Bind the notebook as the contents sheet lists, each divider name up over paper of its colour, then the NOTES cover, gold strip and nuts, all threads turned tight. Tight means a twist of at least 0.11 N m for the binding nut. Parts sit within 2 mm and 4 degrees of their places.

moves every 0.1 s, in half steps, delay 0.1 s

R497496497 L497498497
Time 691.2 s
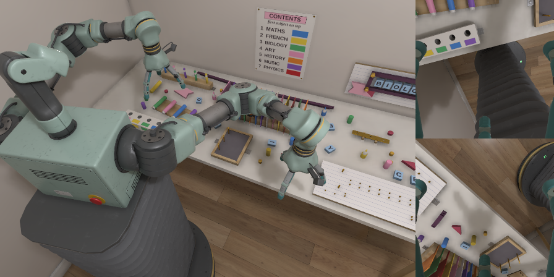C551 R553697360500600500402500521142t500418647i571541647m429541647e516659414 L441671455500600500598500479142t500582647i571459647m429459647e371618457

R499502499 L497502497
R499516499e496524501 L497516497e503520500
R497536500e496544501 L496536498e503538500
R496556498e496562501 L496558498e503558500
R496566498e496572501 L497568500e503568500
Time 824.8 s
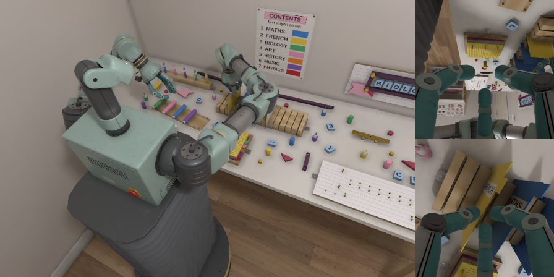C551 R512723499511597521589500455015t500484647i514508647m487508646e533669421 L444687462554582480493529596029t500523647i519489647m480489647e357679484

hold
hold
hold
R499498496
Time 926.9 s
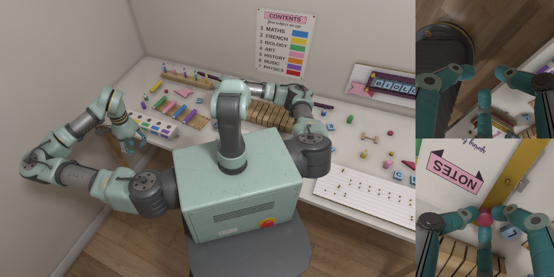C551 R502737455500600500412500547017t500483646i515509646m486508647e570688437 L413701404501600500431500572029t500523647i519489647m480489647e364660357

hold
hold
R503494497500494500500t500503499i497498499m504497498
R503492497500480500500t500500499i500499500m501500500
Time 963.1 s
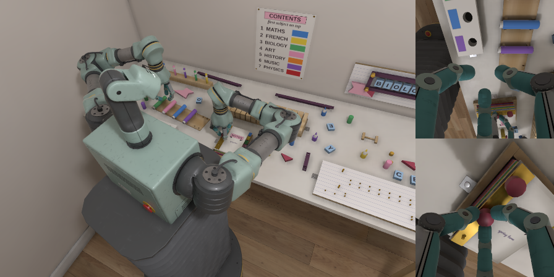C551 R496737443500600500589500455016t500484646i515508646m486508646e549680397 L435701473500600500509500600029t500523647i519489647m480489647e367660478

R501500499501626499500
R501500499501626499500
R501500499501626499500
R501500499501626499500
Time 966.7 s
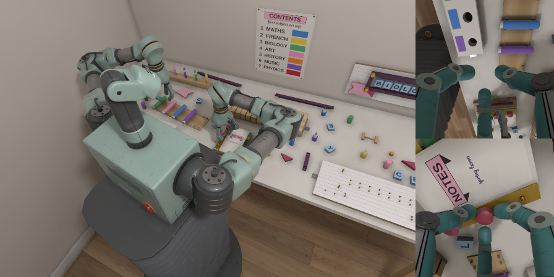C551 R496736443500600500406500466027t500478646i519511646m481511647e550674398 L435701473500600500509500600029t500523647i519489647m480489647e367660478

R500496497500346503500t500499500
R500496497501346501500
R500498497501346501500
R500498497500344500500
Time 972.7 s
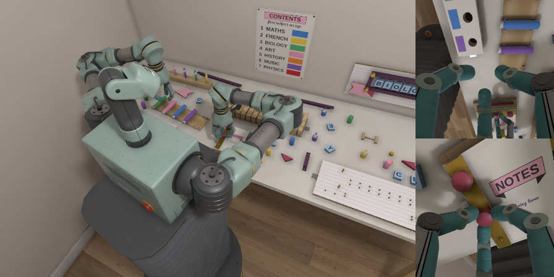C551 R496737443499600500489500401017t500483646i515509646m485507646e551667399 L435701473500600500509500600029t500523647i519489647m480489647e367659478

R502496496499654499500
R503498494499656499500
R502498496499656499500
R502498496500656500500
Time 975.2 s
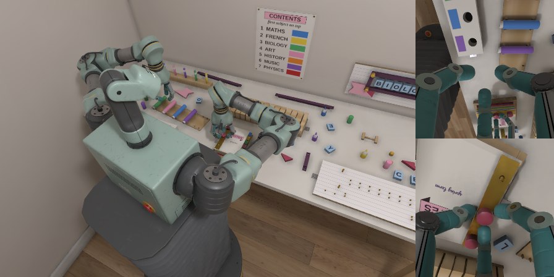C551 R496736443500600500408500539027t500478646i519511647m482510647e549681397 L435701473500600500509500600029t500523647i519489647m480489647e367660478

R503498497501344501500
R502496496500344500500t500499500m499501500
R500496497500344500500
R500496497500344500500
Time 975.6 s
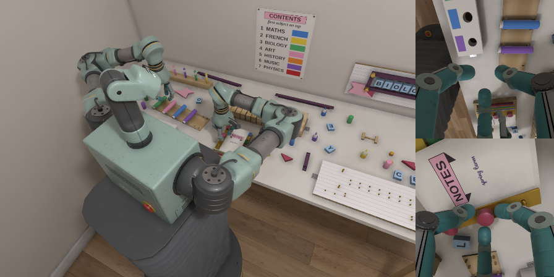C551 R497736443500600500409500459028t500477646i519511647m481511647e551673398 L435701473500600500509500600029t500523647i519489647m480489647e367660478

R500498497500344500500
R500498497500344500500
R500498497500344500500
R500496497500344500500
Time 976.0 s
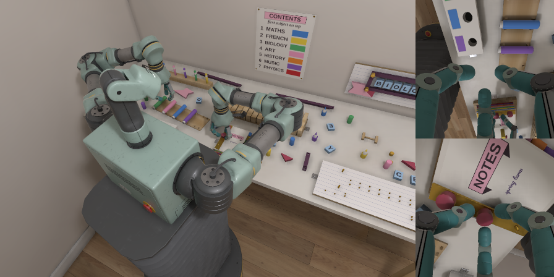C551 R496736443500600500468500405029t500477646i519511647m480511647e550665399 L435701473500600500509500600029t500523647i519489647m480489647e367660478

R501496499500344500500
R500496497499344501500
R501498499499342501500
R502498496500342503500
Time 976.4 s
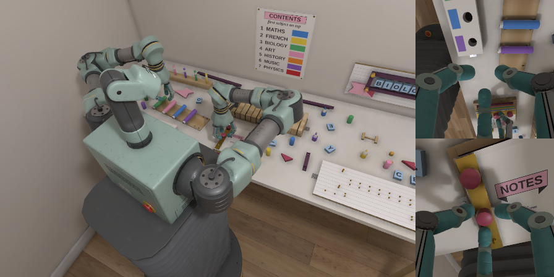C551 R496736443500600500547500412029t500477646i519511647m480511647e549658401 L435701473500600500509500600029t500523647i519489647m480489647e367660478

R502498496501344501500
R502496496501344501500
R500496497500344500500
R500496497500344500500
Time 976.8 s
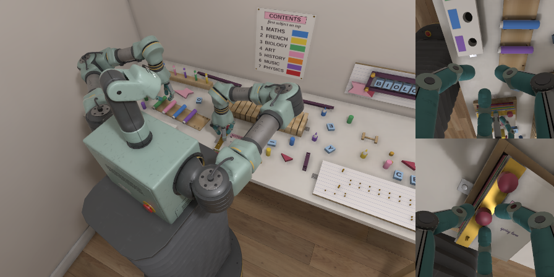C551 R497736443500600500597500475029t500477646i519511647m480511647e548652401 L435701473500600500509500600029t500523647i519489647m480489647e367660478

R500498497500344500500
R501498499500344500500
R501498499500342500500
R500498497500346500500
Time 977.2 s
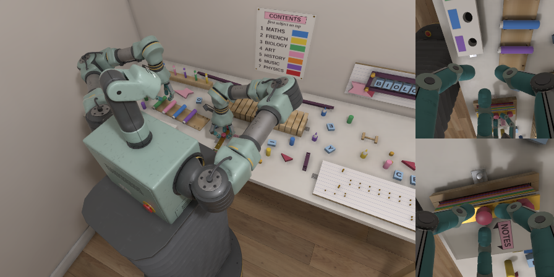C551 R497736443500600500584500554029t500477646i519511647m480511647e546647403 L435701473500600500509500600029t500523647i519489647m480489647e367660478

R500500497500370500500
R500500497500402500500
R500502497499440501500
hold
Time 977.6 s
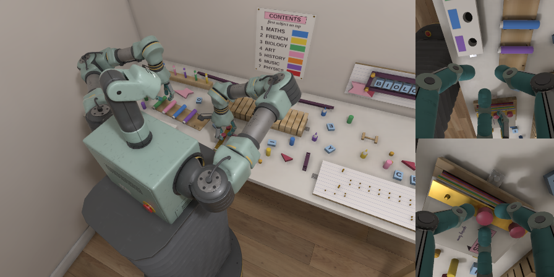C551 R497737443500600500540500592029t500477646i519511647m480511647e544645403 L435701473500600500509500600029t500523647i519489647m480489647e367660478

hold
hold
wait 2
Rt500503500i497498500m503498500
Rt500505500i496497500m504497500
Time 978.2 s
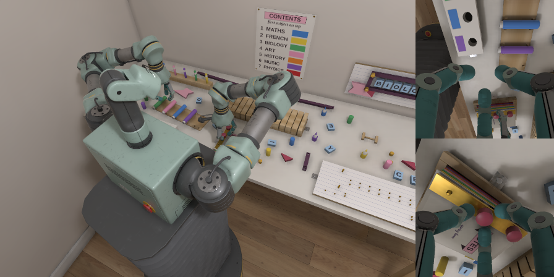C551 R496737443500600500535501594028t500478646i519511647m481511647e544645403 L435701473500600500509500600029t500523647i519489647m480489647e367660478

Ri496497500m505497500
Rt500505500i495497500m505497500
Rt500499500i495497500m505498500
Rt500501499i498499499m501500499
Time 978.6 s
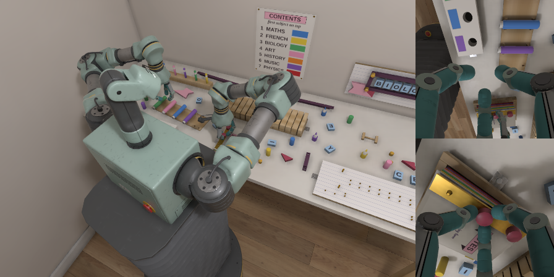C551 R496737443500600500535501594019t500481647i515509648m485508647e544645403 L435701473500600500509500600029t500523647i519489647m480489647e367660478

Rt500504498i495497497m505497497
R502498496t500508497i492495495m508495495
hold
R502496496501512499500
R500496497501530499500i492495496m507496497e504512499
R500496497501566499500t500506498
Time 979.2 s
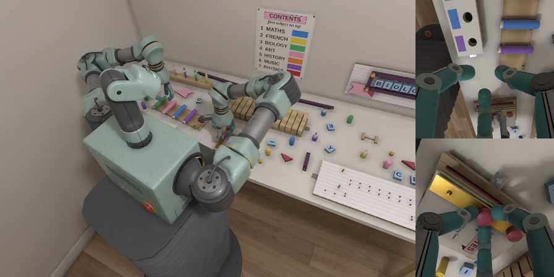C551 R497737443500600500539500592017t500483646i515508647m486508646e545645403 L435701473500600500509500600029t500523647i519489647m480489647e367660478

R500498497501604501500
R500498497501632501500
R500498497501646501500
R500496497500652500500
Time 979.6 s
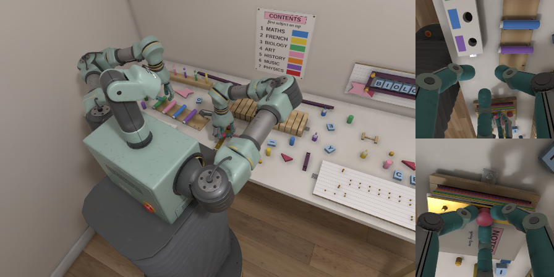C551 R497737443500600500584500555017t500482647i515508647m487508646e546649402 L435701473500600500509500600029t500523647i519489647m480489647e367660478

R500498497500654500500
R500498497500654500500
R500498497501654499500
R500498497501654499500
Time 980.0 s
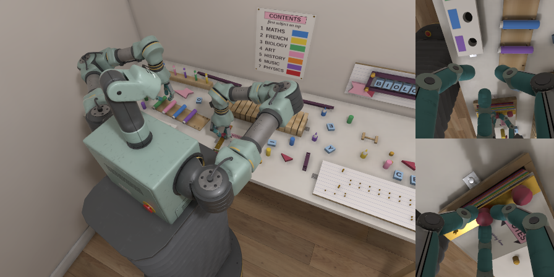C551 R496737443500600500597500477017t500482647i515508647m487508646e548653401 L435701473500600500509500600029t500523647i519489647m480489647e367660478

R501496499500654500500
R501498499500654500500
R501496499500654500500i491497496m506494497
R501498499500656500500i492497496m505495497e509546492
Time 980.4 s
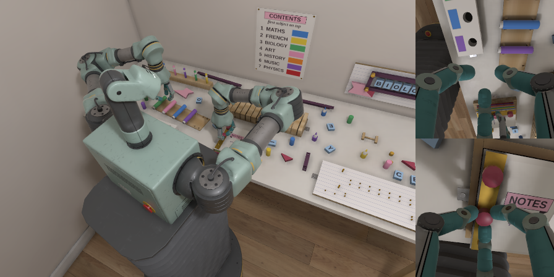C551 R496737443500600500551500414017t500482647i515508647m486508647e549658400 L435701473500600500509500600029t500523647i519489647m480489647e367660478

R503498497500656500500i491496496m506494496
R502498496500656500500i492496496m507495496
R502496496500654500500
R500496497499654499500
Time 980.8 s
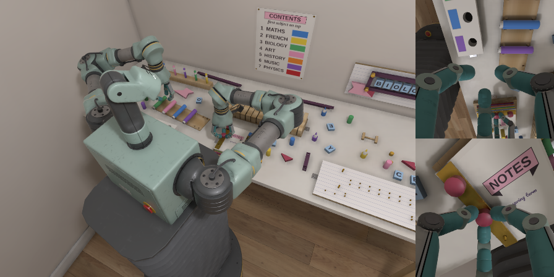C551 R496737443499600500473500404017t500483647i514508646m485507647e551665399 L435701473500600500509500600029t500523647i519489647m480489647e367660478

R500498497499654499500
R500498497499654499500e496552493
R502498496501654499500
R502498496501656499500
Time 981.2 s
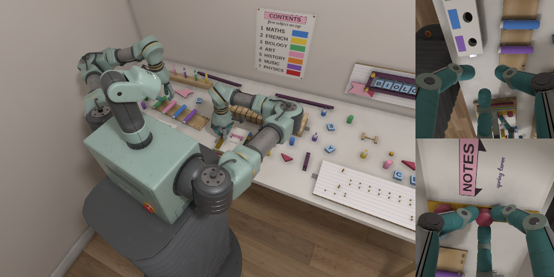C551 R496737443500600500412500453017t500483647i514509647m485508647e550673398 L435701473500600500509500600029t500523647i519489647m480489647e367660478

R502498496501656499500t500505498i494496497m506496497
R502498496500654500500i493495497m507495497
R502496496500654500500i493495496m508495496
R500496497500654500500m508494496
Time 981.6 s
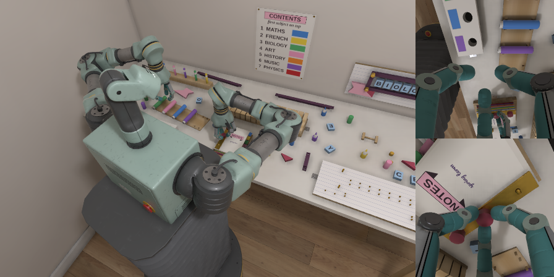C551 R496737443500600500405500532017t500483646i515509647m486508647e550680396 L435701473500600500509500600029t500523647i519489647m480489647e367660478

R500498497500650500500
R500498497500614500500
R500496497500570500500
hold
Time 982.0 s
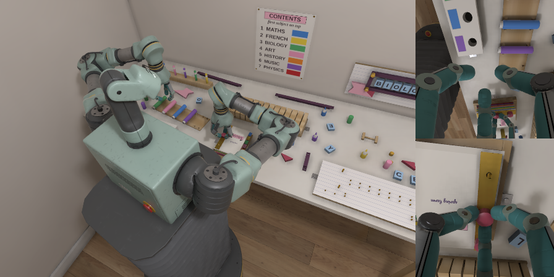C551 R497737443500600500445500583017t500483646i515509647m486508647e548686396 L435701473500600500509500600029t500523647i519489647m480489647e367660478

hold
hold
hold
R500494494500494500500t500504498i493496497m505495497
R500494494500482500500t500502499i497499499m502498499
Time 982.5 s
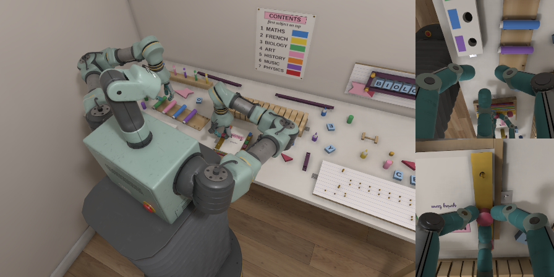C551 R497737443500600500449500586017t500483647i515508647m486508647e548687396 L435701473500600500509500600029t500523647i519489647m480489647e367660478

R502494496500444500500t500499500i501500500m499500500
R500494497500404500500t500498500i502501500m499501500
R500494497501372501500t500496500i503501500m498502500
R500496497501356501500t500495500i504502500m497502500
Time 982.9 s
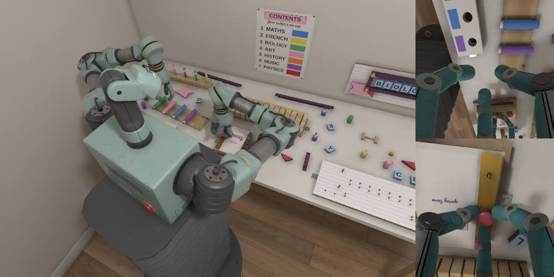C551 R497736443500600500426500567021t500481647i516510647m484509647e549682396 L435701473500600500509500600029t500523647i519489647m480489647e367660478

R500496497500350500500t500497500
R500498497500346500500m498501500e505454509
R501498499500346500500
R500498497500346500500
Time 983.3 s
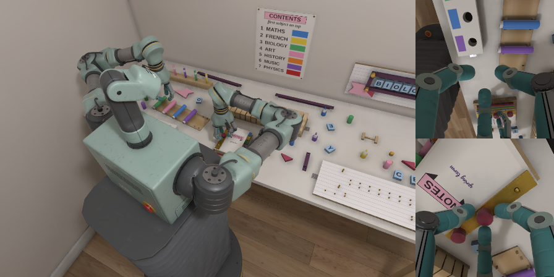C551 R496736443500600500400500495028t500478647i520511647m481511647e550675397 L435701473500600500509500600029t500523647i519489647m480489647e367660478

R501496499500346500500
R500496497500346500500
R500496497500346500500
R500498497500346500500
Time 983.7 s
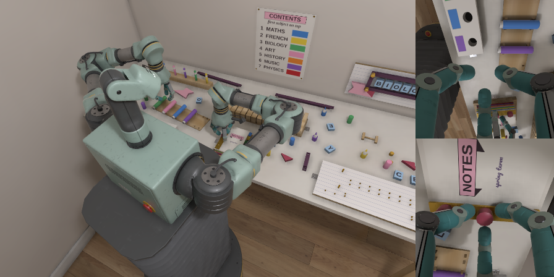C551 R496736443500600500435500424029t500478647i520512647m481511647e550667399 L435701473500600500509500600029t500523647i519489647m480489647e367660478

R502498496500346500500
R502498496500346500500
R502496496500346500500
R500496497500346500500
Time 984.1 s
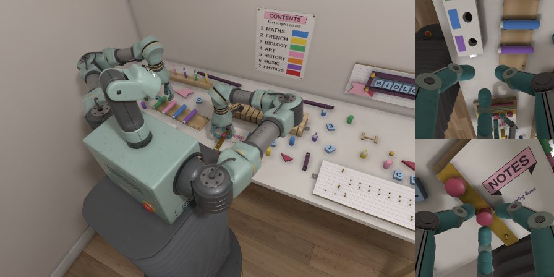C551 R496736443500600500510500401029t500478647i520512647m481511647e550660400 L435701473500600500509500600029t500523647i519489647m480489647e367660478

R500496497500346500500
R501498499500346500500e488468508
R501498499500346500500
R500498497499346501500
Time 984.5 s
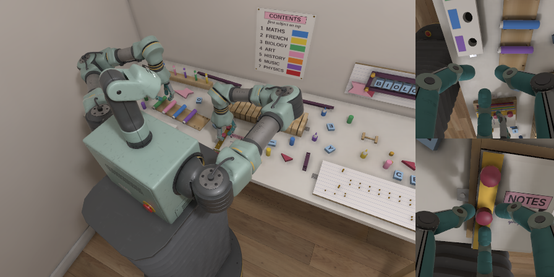C551 R496736443500600501579500439029t500478647i520512647m481511647e548654401 L435701473500600500509500600029t500523647i519489647m480489647e367660478

R500496497500346500500
R500496497500346500500
R500496497500346500500
R500496497500346500500
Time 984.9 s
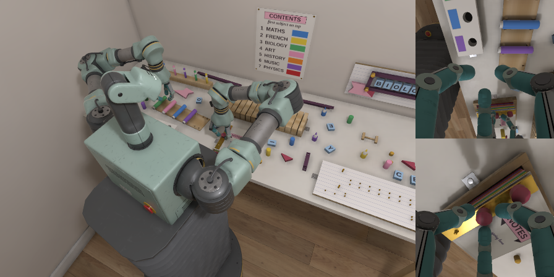C551 R496736443500600500599500515029t500478647i520512647m481511647e547649402 L435701473500600500509500600029t500523647i519489647m480489647e368660478

R500498497500346500500
R500498497500350500500
R502500496500374500500
R502502496500406500500
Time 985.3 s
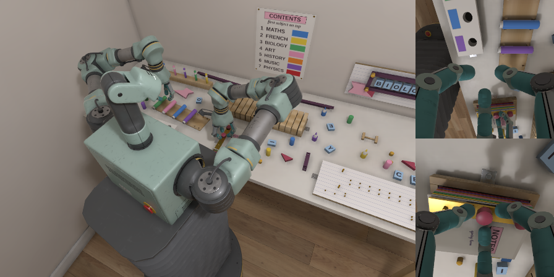C551 R496736443500600500558500581029t500478647i520512647m481511647e545645403 L435701473500600500509500600029t500523647i519489647m480489647e368660478

R502502496500444500500
hold
R500498497500488500500
hold
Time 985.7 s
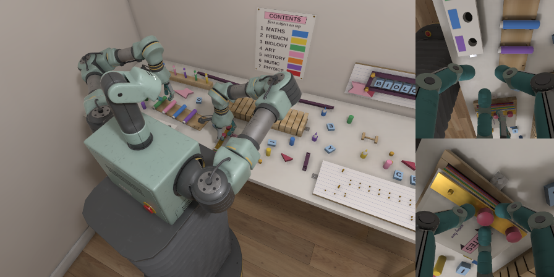C551 R497737443500600500530500595029t500478647i520512647m481511647e545645403 L435701473500600500509500600029t500523647i519489647m480489647e368660478

hold
hold
Rt500504500i495497500m505497500
Rt500505500
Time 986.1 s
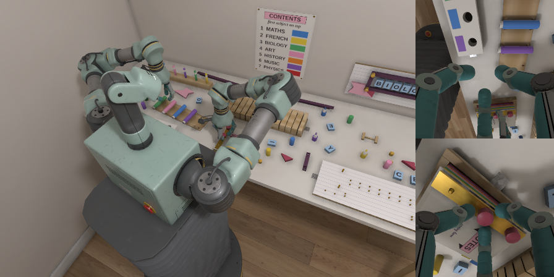C551 R497737443500600500528500596027t500479647i519511647m482511647e544645403 L435701473500600500509500600029t500523647i519489647m480489647e368660478

Rt500505500i494497499m505497499
Rt500505500i494497499m506497499
R500498497t500501500i498499499m502499499
Rt500504498i494496497m506497497
R500498497500502500500t500505497i492495496m507496496
R500498497500516500500t500504498i493496497m506497497
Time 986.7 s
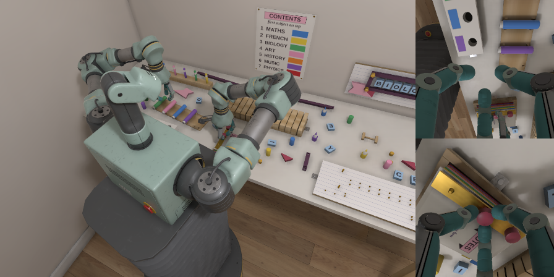C551 R497737443500600500529500596018t500483647i516509647m486508647e544645403 L435701473500600500509500600029t500523647i519489647m480489647e368660478

R500498497500534500500
R500498497500572500500
R500498497500606500500m505496498
R500498497500634500500
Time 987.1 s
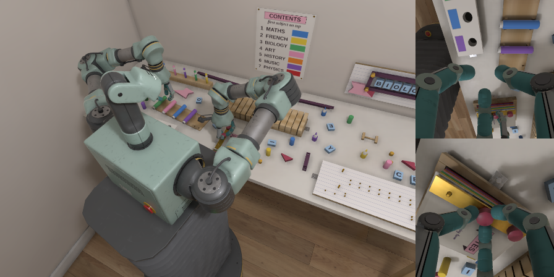C551 R496737443500600500548500588018t500483647i515508647m486508647e545646403 L435701473500600500509500600029t500523647i519489647m480489647e368660478

R500498497500646500500
R500498497500652500500
R500498497501654499500
R500498497501654499500t500505498i493497497m506495497
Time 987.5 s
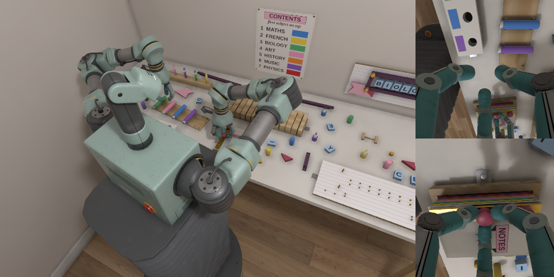C551 R496737443500600500595500531018t500483647i515508647m486508647e547649402 L435701473500600500509500600029t500523647i519489647m480489647e368660478

R500498497501654499500t500506497i492496496m507495496
R501498499500654500500
R501498499500656500500
R501498499500656500500
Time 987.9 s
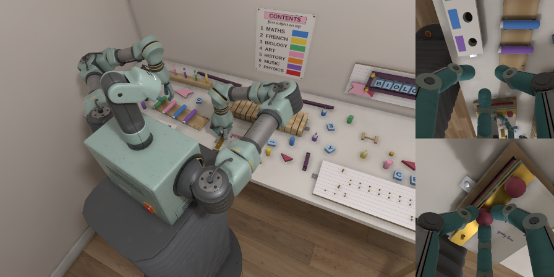C551 R496737443500600500588500453017t500483646i515508647m486508647e548654401 L435701473500600500509500600029t500523647i519489647m480489647e368660478

R501498499501656499500
R501498499501654499500
R500498497501654499500e506548495
R500498497501654499500
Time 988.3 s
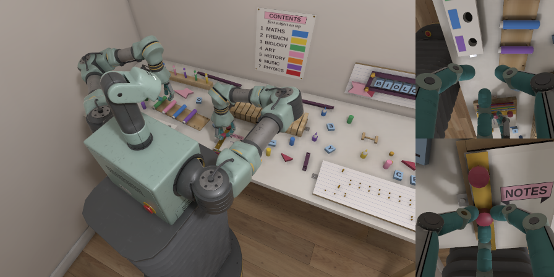C551 R496737443500600500526500404017t500483646i515508647m486508647e550660400 L435701473500600500509500600029t500523647i519489647m480489647e368660478

R500498497500654500500
R501498499500654500500
R500498497500656500500
R502498496500656500500
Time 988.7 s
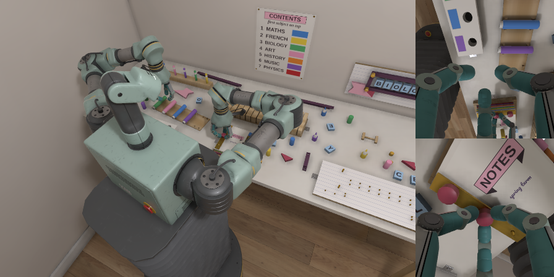C551 R496737443500600500449500414017t500483646i515508647m486508647e550667399 L435701473500600500509500600029t500523647i519489647m480489647e368660478

R502498496500656500500
R502498496500654500500
R502498496500654500500
R502496496499654499500
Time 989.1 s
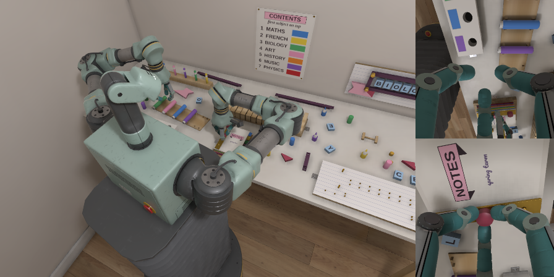C551 R496737443499600500402499479017t500483646i515508647m486508647e551674398 L435701473500600500509500600029t500523647i519489647m480489647e368660478

R500496497499654499500
R500498497499654499500
R500498497501648499500
R500498497501610499500t500505498i493497497
